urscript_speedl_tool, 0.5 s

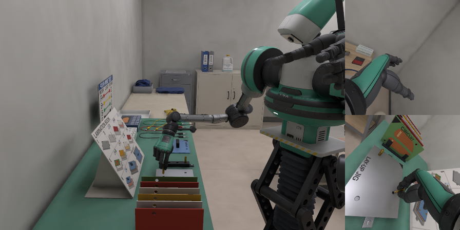R -28 557 1186, -15 99 -3, -22 -6 -97, 1, tips 15 37 124, 24 52 125, 6 54 125, -10 42 58, -22 41 52. L 206 38 484, -93 29 -24, -22 8 97, 96, tips 15 12 123, 21 -106 124, 4 -106 125, -13 -107 122, -28 -104 102. Base. Camera 623, 0 26 96, 100 -2 0

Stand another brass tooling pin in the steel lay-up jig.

speedl(in_tool([0.003, -0.003, 0.025, 0.00, 0.00, 0.00]), a=5) # right
rq_move(255) # right
set_thumb([0.000, 0.000, 0.000]) # right
set_index([0.000, 0.000, 0.000]) # right
set_middle([0.000, 0.000, 0.000]) # right
set_ring([0.000, 0.000, 0.000]) # right
set_little([0.000, 0.000, 0.000]) # right
speedl(in_tool([0.000, 0.000, 0.000, 0.00, 0.00, 0.00]), a=5) # left
rq_move(0) # left
set_thumb([0.000, 0.000, 0.000]) # left
set_index([0.000, 0.000, 0.000]) # left
set_middle([0.000, 0.000, 0.000]) # left
set_ring([0.000, 0.000, 0.000]) # left
set_little([0.000, 0.000, 0.000]) # left
set_base([0.000, 0.000, 0.000])
